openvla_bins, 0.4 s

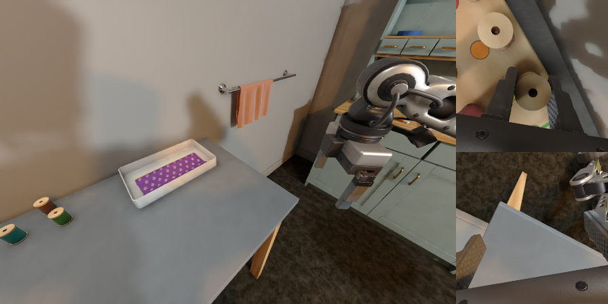R 233 66 346, 0 80 60, -9 59 -80, 108. L -751 256 258, -37 75 55, -4 -60 80, 31. Base. Camera 422, 0 -80 -60

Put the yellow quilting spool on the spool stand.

128 128 128 128 128 128 250 128 134 133 128 128 128 64 128 128 128
